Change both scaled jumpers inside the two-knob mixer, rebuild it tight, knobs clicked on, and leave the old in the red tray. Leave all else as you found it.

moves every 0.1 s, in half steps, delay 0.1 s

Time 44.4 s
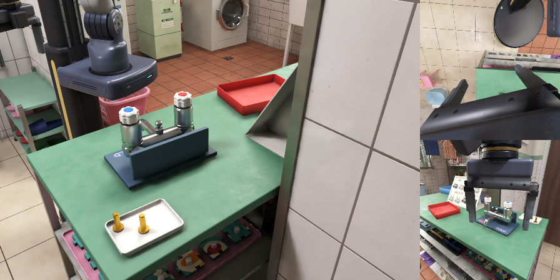C532 R377579477499600500550500587110e400491552

hold
B500497495
B500489482
B499478466
B498468451
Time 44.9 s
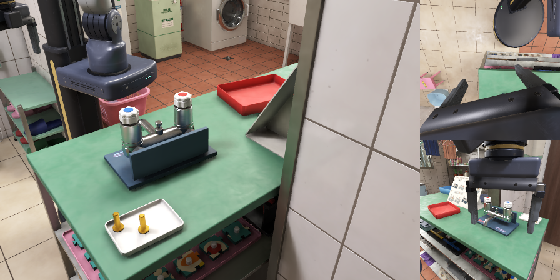C532 R372579475499600500553501585110e398491551

B497461440
B497457433
B497457433
B497460437
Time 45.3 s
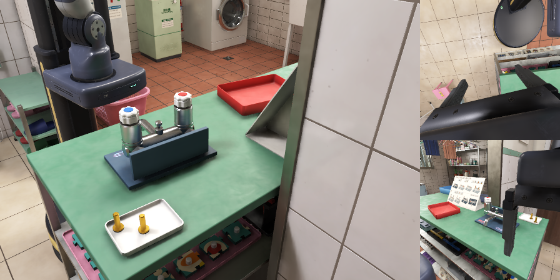C532 R339579466499600500569500572110e379491534

B498466446
B498474458
R502498501 B499485475
hold
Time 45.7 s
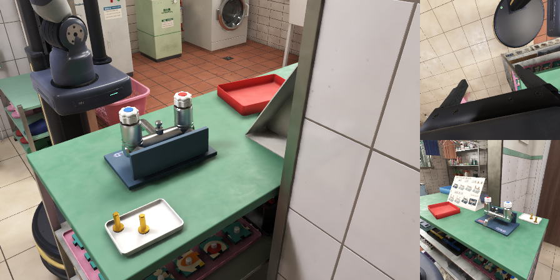C532 R318580464500600501578500563110e368491527

R505498503
hold
hold
hold
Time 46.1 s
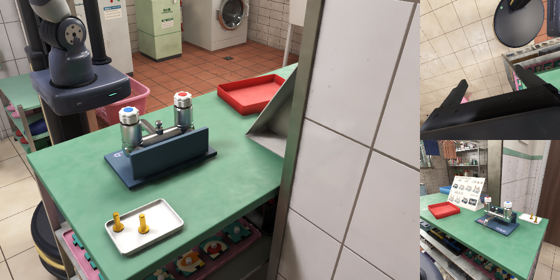C532 R318579465499600500578500563110e367491527

hold
R518492497500500500460
R540484493500500500460
R567484488500500500460
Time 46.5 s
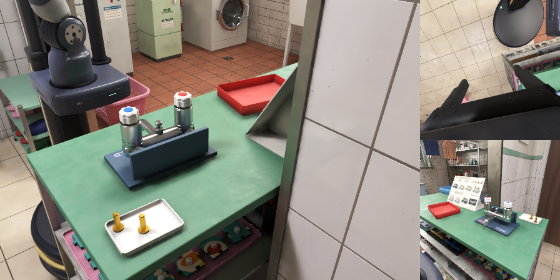C532 R320578464499600500578500563101e367491527

R588488482500502500465
R602492478
R604494479
R606496479
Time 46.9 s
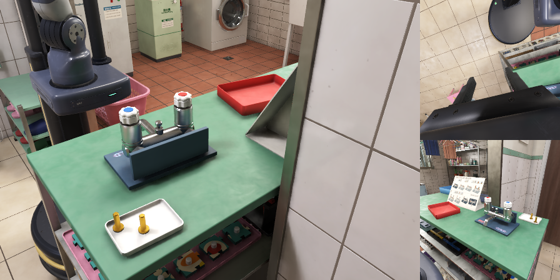C532 R340576460499600500578501562065e374490531

R606498479
R608500478499502498500
R606502479
R606502479
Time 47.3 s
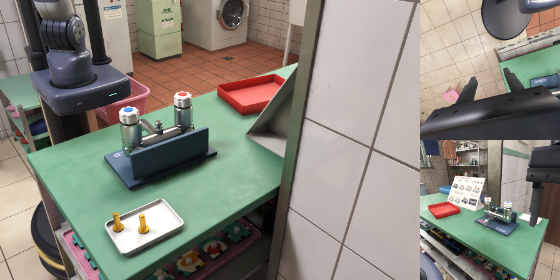C532 R363576455499600500579501561061e378489533

R606502479
R606504479501502498500
R606504477
R608504476499502498500
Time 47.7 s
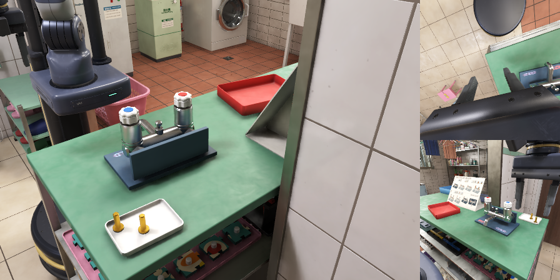C532 R385576451499600501580500561061e381489530

R608506476
R606508477
R606508477499502498500
R604508477
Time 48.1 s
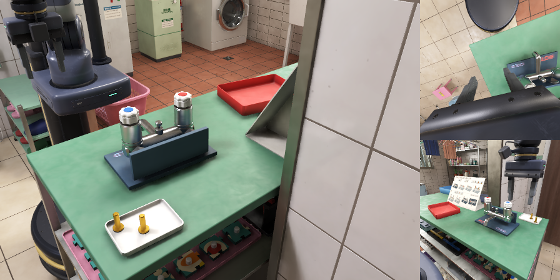C532 R411578445499600500580501560061e388492521

R604510477
R606512477
R604512477499502498500
R604514477
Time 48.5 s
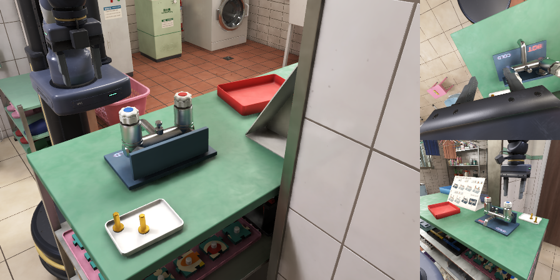C532 R431580441499600500581501559061e395495514

R600518479
R583520483
R561520487
R537516492
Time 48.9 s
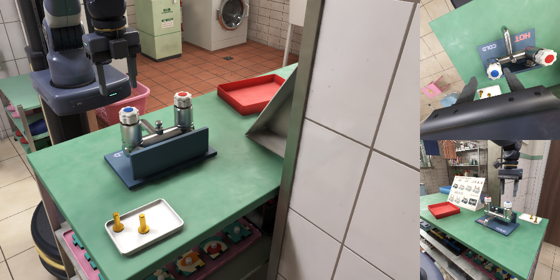C532 R451584437499600500581501559061e406501505

R520512497
R506506498
R500504500
hold
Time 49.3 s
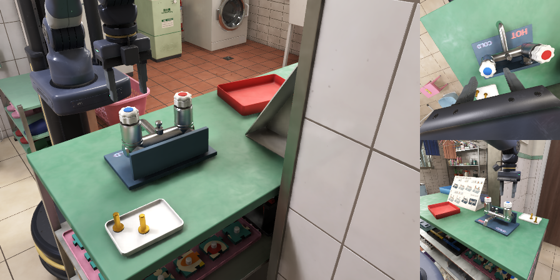C532 R455587436500600500581500559061e410504503

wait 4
R496498501
hold
R496498501
hold
hold
R495512495
R491526490
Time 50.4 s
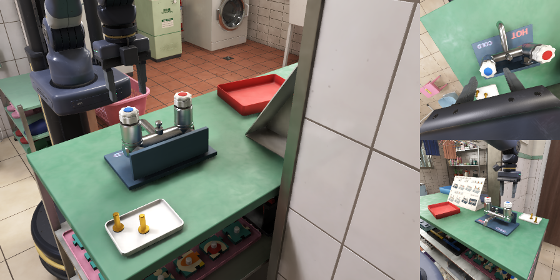C532 R455587436500600500581500559061e409504503

R492544492
R496552499500502500500
R499546502
R499532502
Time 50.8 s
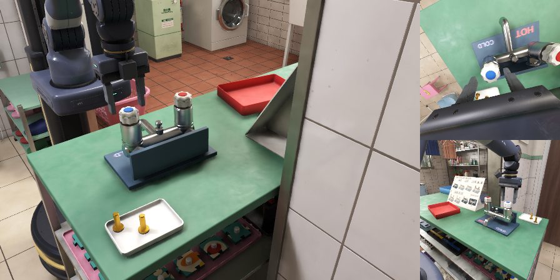C532 R454596434500600500581500558061e410506500

R500518500
R498508501
hold
hold
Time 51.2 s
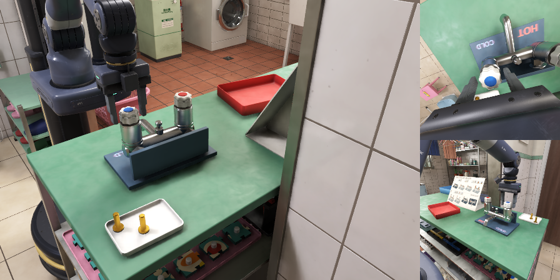C532 R454601434500600500581500558061e411507498

hold
R499500502500500500460
R499500502500500500460
R500498500500500500460
R500498500500500500460
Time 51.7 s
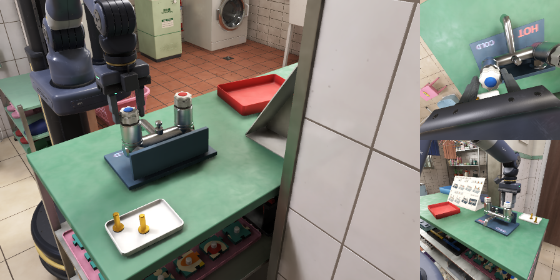C532 R454601434500600500581500558047e411507499

R498498499500500500460
R498498499500500500490
R498488499500500500490
R498468499500500500490
R492454502
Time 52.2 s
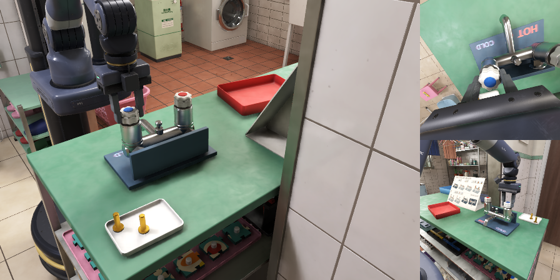C532 R454598434500600500581500558045e411507499

R486464510
R471484523
R448510537
R432536548
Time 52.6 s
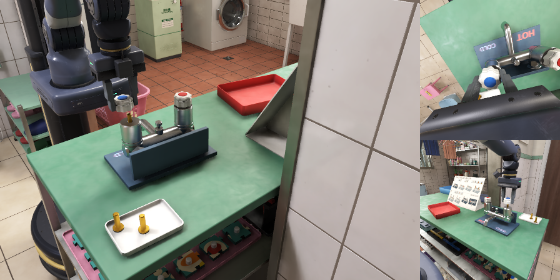C532 R448595439500600500581500558045e407502504

R429556551
R433570550
R439578544
R447586540
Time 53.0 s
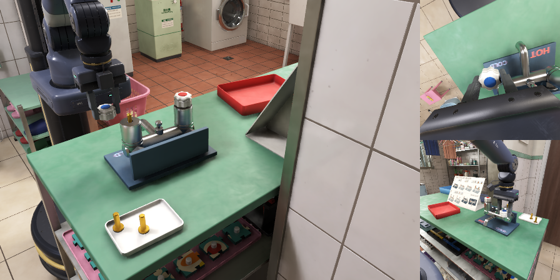C532 R435607448500600500581500558045e402499507

R457592531
R469592523
R483582513
R491562507
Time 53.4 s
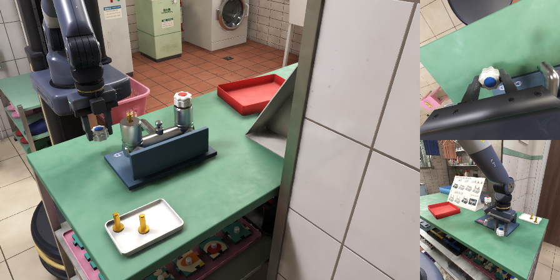C532 R427627454500600500581500558045e403502502

R495542504
R498524501
R500514500
hold
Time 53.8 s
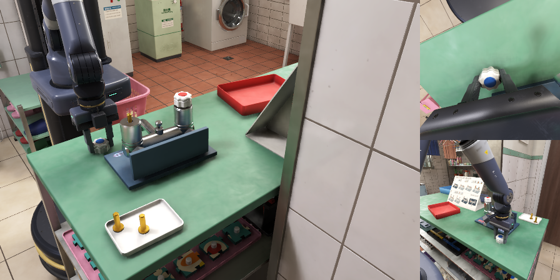C532 R427636454500600500581500558045e406506496

hold
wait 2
R498500501500500500521
hold
hold
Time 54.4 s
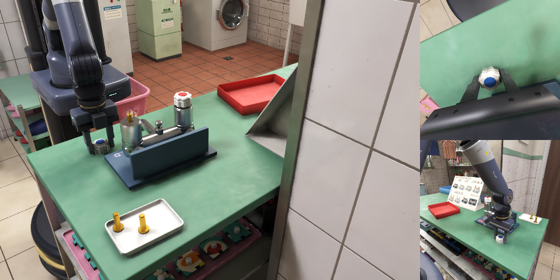C532 R427636454500600500581500558053e406507495

hold
hold
hold
R500488500
R500470500
